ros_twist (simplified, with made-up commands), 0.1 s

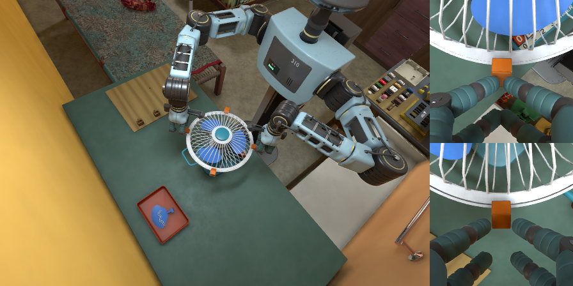R 567 -69 244, 0 0 -100, 75 66 0, 18, tips 19 -17 131, 19 18 131, -19 17 131, -19 -17 131. L 347 185 241, 1 2 -100, -75 -66 -2, 2, tips 18 9 129, 19 -9 130, -19 -5 130, -19 4 130. Base. Camera 776 299 971, -34 -28 -89, -79 60 11

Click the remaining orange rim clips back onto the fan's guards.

right_twist: {linear: {x: 0.000, y: 0.000, z: 0.000}, angular: {x: 0.00, y: 0.00, z: 0.00}}
right_gripper: {position: 0.010}
right_thumb: {thumb_x: 0.000, thumb_y: 0.023, thumb_z: 0.000}
right_index: {index_x: 0.000, index_y: -0.021, index_z: -0.002}
right_middle: {middle_x: 0.000, middle_y: -0.018, middle_z: 0.000}
right_ring: {ring_x: 0.000, ring_y: 0.018, ring_z: 0.000}
left_twist: {linear: {x: 0.000, y: 0.000, z: 0.000}, angular: {x: 0.00, y: 0.00, z: 0.00}}
left_gripper: {position: 0.000}
left_thumb: {thumb_x: 0.000, thumb_y: 0.000, thumb_z: 0.000}
left_index: {index_x: 0.000, index_y: 0.000, index_z: 0.000}
left_middle: {middle_x: 0.000, middle_y: 0.000, middle_z: 0.000}
left_ring: {ring_x: 0.000, ring_y: 0.000, ring_z: 0.000}
cmd_vel: {linear: {x: 0.000, y: 0.000}, angular: {z: 0.00}}
